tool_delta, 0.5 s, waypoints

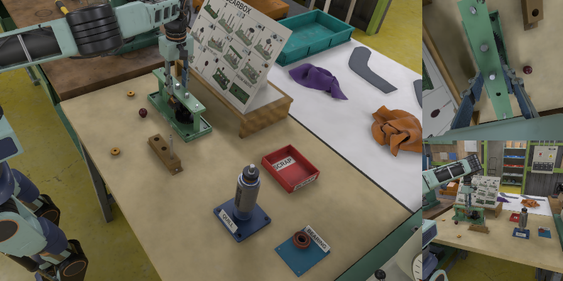R -82 693 950, 0 100 0, -82 0 -57, 45. Base. Camera 826, 3 71 70, 100 -5 0

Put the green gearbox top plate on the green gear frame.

R500500504500500500490 B500500500
